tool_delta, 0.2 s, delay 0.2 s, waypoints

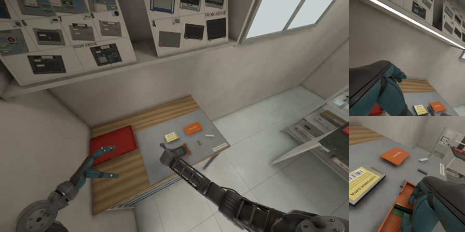R 25 827 297, -14 98 17, 88 4 46, 18, tips 17 23 106, 17 70 107, 6 43 74, -10 40 66. L -248 493 139, 76 54 36, 35 13 -93, 96, tips 15 12 123, 21 -106 124, 4 -106 125, -13 -107 122. Base. Camera 833, 0 80 60, 100 0 0

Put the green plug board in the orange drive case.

R500499501495499493499t500500500i500500500m500500500r500500500 L500500500 B500500500
